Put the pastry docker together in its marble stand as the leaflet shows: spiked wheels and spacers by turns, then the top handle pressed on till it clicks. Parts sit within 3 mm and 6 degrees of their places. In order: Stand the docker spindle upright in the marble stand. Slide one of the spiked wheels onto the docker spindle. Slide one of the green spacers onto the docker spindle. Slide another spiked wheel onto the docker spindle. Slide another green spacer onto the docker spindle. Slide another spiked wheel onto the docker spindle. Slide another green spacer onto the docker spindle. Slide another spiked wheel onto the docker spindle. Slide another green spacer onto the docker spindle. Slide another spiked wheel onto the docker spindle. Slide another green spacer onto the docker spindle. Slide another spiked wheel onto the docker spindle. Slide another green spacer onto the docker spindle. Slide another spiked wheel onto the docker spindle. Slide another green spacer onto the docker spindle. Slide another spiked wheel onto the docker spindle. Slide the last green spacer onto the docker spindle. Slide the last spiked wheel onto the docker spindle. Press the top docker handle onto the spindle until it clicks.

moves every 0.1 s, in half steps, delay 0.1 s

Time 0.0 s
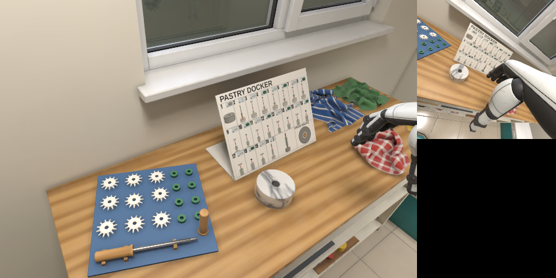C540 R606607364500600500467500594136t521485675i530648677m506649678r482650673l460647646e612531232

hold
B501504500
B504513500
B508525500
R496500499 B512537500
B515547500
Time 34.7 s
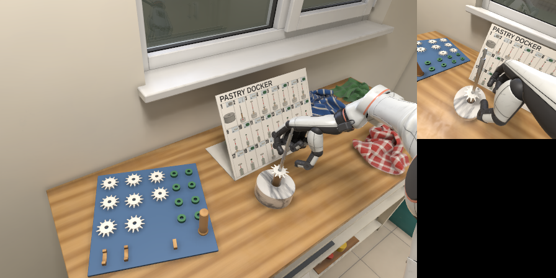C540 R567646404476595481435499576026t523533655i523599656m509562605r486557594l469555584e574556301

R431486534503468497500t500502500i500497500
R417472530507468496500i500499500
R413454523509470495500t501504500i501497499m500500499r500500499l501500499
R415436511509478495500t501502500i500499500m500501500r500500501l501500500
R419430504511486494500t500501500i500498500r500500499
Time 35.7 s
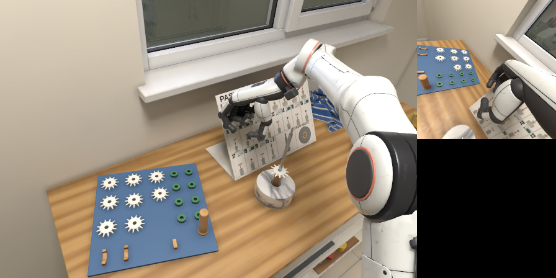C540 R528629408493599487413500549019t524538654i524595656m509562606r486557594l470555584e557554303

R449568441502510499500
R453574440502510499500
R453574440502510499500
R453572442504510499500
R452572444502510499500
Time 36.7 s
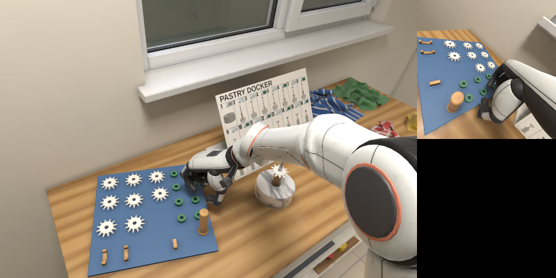C540 R500667382494599491421501561019t524538654i524595656m509562606r486557594l470555584e546543288

hold
hold
R502498499
hold
hold
hold
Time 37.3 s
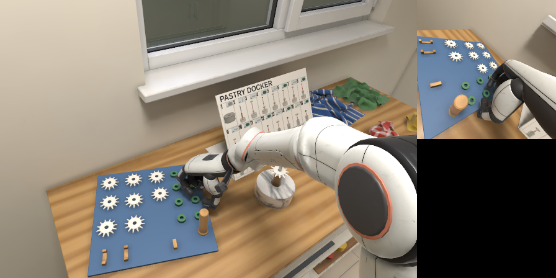C540 R498669381494599492421500561019t524538654i524595656m509562606r486557594l470555584e545544289

R502498499
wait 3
R497512511501502502500
R493524523
R494530525503500501500
R496526518
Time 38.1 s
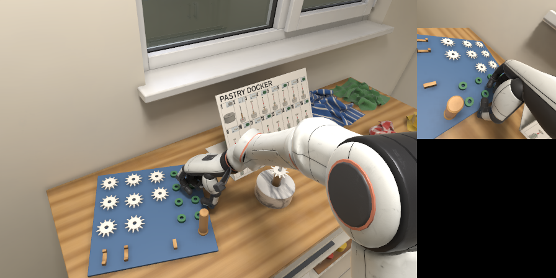C540 R497672385493599492421499561019t524538654i524595656m509562606r486557594l470555584e545546292

R498522507503502501500
R501518502
R502510499
hold
hold
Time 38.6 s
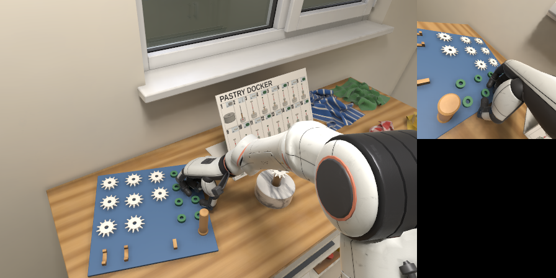C540 R496677387492599493421498562018t524539654i524595656m509562606r486557594l470555584e544549296

R499500498t500502500i500498500
Rt500504500i500495500
hold
Ri500495500
Rt500502500i500495500
hold
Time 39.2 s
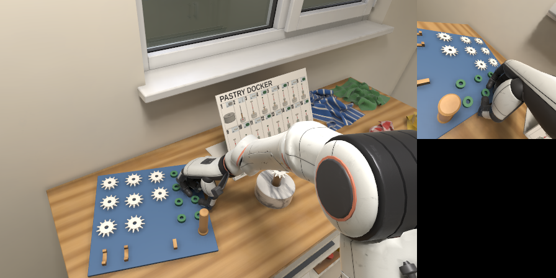C540 R496678387492599493421498562012t524542654i525590656m509561605r486557594l470555584e544549296

Rt500502501i500496501
Rt500503501i500495501
Rt500499500i500499500m500500499r500500499
Rt501502499i501498498m500500496r500500496l500501497
Rt501503498i501497497m500499495l501500496
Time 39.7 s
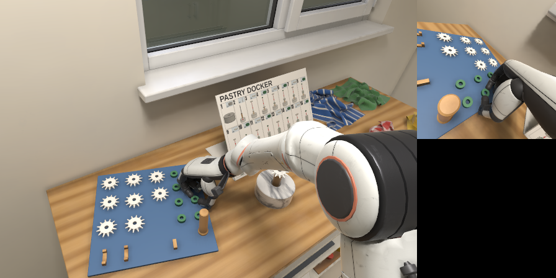C540 R496677387492599493422498562008t524544655i525586657m509561605r486557594l470555584e544549296

Rt501505498i501495498m500500495r500500496l501501496
Rm500500495r500500496l501501496
Rt500504499i500496499m500500495r500500496
Rm500500496r500501496l500501497
R502496499m500500496r500501496l500501497
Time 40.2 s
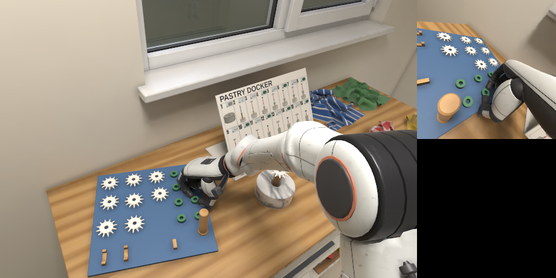C540 R496678387492599493421498562007t525544654i525585656m509561597r486557588l470557578e544549296

R504484499m500500496r500501496l500501497
R506464500m500500496r499501496l500501497
R513438502
R524418503500504500500m500502498r499501497l500501498
R540410506498510501500
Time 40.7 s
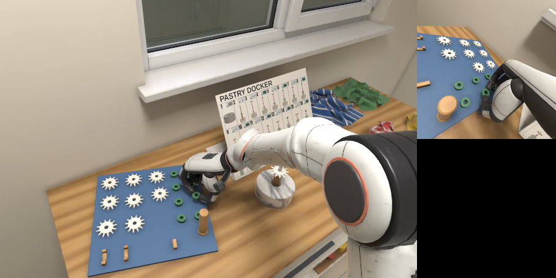C540 R498670387492599493421498562007t525544654i525586656m509561591r486558582l469559574e545546293

R551410506498516501500m500502498r500502498
R558410508498518501500
R559408508497518499500
R560408509497518499500
R557412506499516498500
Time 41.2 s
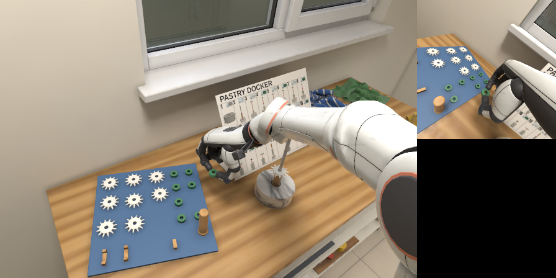C540 R511646389491599494431498573009t525544654i525586656m509564589r486560580l469559573e550539279

R559410508499516498500
R558408508497518499500
R558408508497518499500
R559412508499516496500
R566416509499516498500
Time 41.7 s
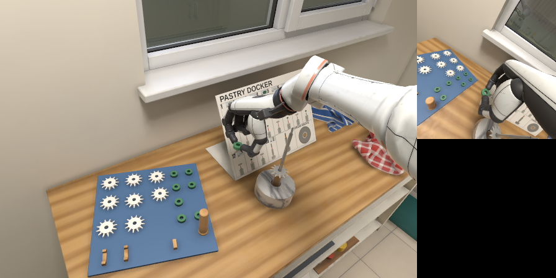C540 R528619392490599495446499584009t525544654i525586656m509564589r486560580l469559573e554534269

R575424511497514499500
R589448513497510499500
R597474514499506498500
R597494514
R593504513
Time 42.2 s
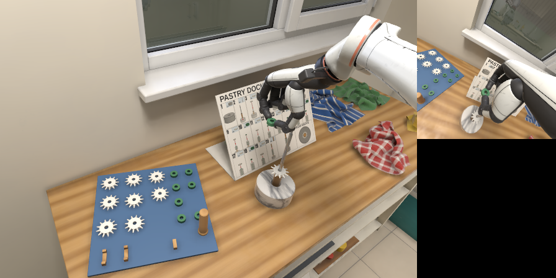C540 R549605396490599496454499589009t525544654i525586656m509564589r486560580l469559573e557535270

R573506509
R546504506
R520500502
hold
R499498498
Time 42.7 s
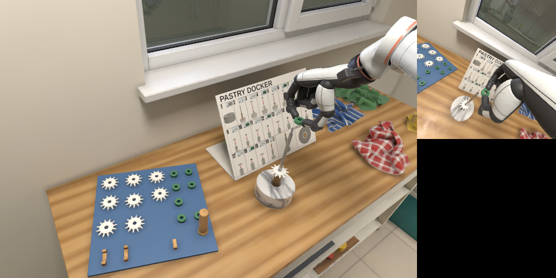C540 R565606399490599495454500589009t525544654i525586656m509564589r486560580l469559573e562537275

hold
R499498496
R487500492497500499500
R477506487495500497500
R479514488495500497500
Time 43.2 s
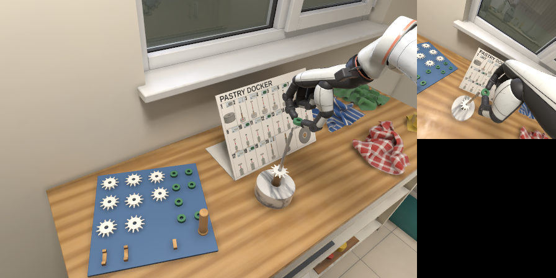C540 R564606398491599494454501589009t525544654i525586656m509564589r486560580l469559573e562537275

R491520492
R499524496
R501524497
R501524497
R499520498
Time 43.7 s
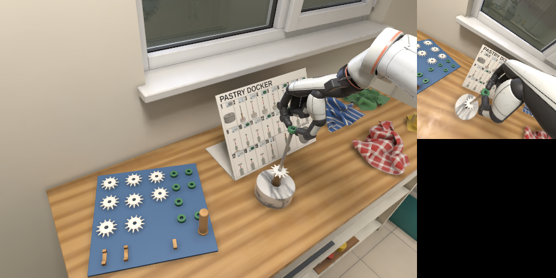C540 R562613396492599492454503589009t524544654i525586656m509564589r486560580l469559573e561537275

hold
hold
hold
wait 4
R499500496
hold
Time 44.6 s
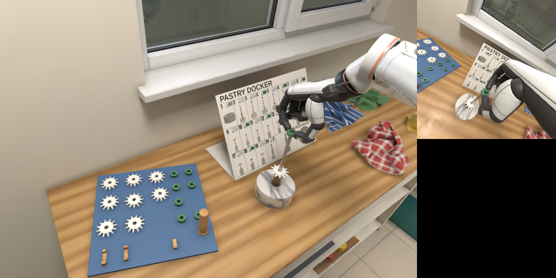C540 R562615397492599492454503589009t525544654i525586656m509564589r486560580l469559573e561537275

hold
hold
R501516497497500505500
R502538499495500510500
R503562501492500515500
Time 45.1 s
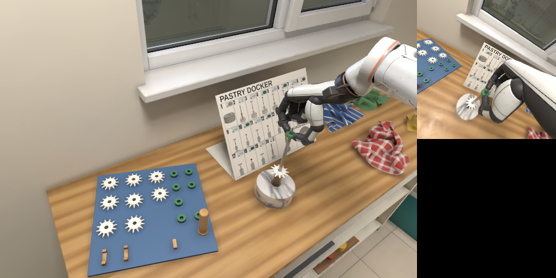C540 R561618396490599491454503589009t525544654i525586656m509564589r486560580l469559573e561537276

R502576499493500517500
R501584497494500515500
R501582497497500509500
R501576497499500504500
R501572497
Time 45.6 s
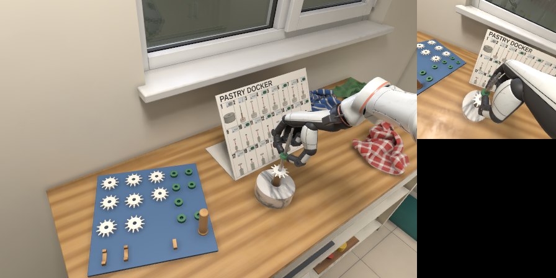C540 R561639396478596485453503588009t525544654i525586656m509564589r486560580l469559573e566543285

R499552498500502500500
R499532496t500503499i500497499r500501499
R499514496t500501500i500499500
R499504498t500499500i500501500r500499500
Rt500498500i500501500r500499500
